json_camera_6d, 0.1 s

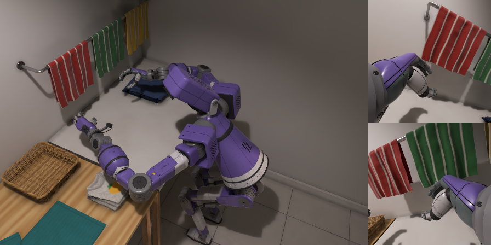R -336 -227 1659, -74 67 -7, -68 -72 17, 50, tips 15 14 124, 21 79 125, 4 79 125, -13 80 122. L -482 -29 1467, -14 -37 92, 88 38 29, 46, tips 14 -17 124, 21 -77 125, 4 -77 126, -13 -78 122. Base. Camera 2032, 5 -72 -69
{"right": {"position": [-0.336, -0.227, 1.659], "rotation": [-0.059, -0.174, -0.983, -0.675, -0.718, 0.168], "gripper": 0.050, "thumb": [0.015, 0.014, 0.124], "index": [0.021, 0.079, 0.125], "middle": [0.004, 0.079, 0.125], "ring": [-0.013, 0.080, 0.122]}, "left": {"position": [-0.482, -0.029, 1.467], "rotation": [0.459, -0.848, -0.266, 0.877, 0.384, 0.289], "gripper": 0.046, "thumb": [0.014, -0.017, 0.124], "index": [0.021, -0.077, 0.125], "middle": [0.004, -0.077, 0.126], "ring": [-0.013, -0.078, 0.122]}, "base": [0.000, 0.000, 0.000]}

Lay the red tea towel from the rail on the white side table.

{"right": {"position": [-0.347, -0.222, 1.650], "rotation": [-0.060, -0.277, -0.959, -0.625, -0.739, 0.253], "gripper": 0.050, "thumb": [0.015, 0.015, 0.124], "index": [0.021, 0.079, 0.125], "middle": [0.004, 0.079, 0.125], "ring": [-0.013, 0.080, 0.122]}, "left": {"position": [-0.488, -0.029, 1.458], "rotation": [0.396, -0.853, -0.340, 0.903, 0.296, 0.311], "gripper": 0.047, "thumb": [0.015, -0.016, 0.124], "index": [0.021, -0.077, 0.125], "middle": [0.004, -0.077, 0.126], "ring": [-0.013, -0.078, 0.122]}, "base": [0.000, 0.000, 0.000]}
